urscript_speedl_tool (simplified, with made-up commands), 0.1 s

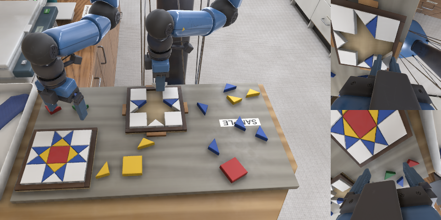R -281 593 479, 1 100 0, -95 1 31, 94. L -7 597 599, 1 100 1, -9 -1 100, 26. Base. Camera 669, 2 77 63, 100 -2 0

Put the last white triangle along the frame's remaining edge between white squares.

right: speedl(in_tool([0.014, 0.077, -0.006, 0.00, -0.01, -0.34]), a=5)
right: rq_move(0)
left: speedl(in_tool([0.053, 0.001, 0.004, 0.00, -0.03, 0.07]), a=5)
left: rq_move(194)
set_base([0.000, 0.000, 0.00])
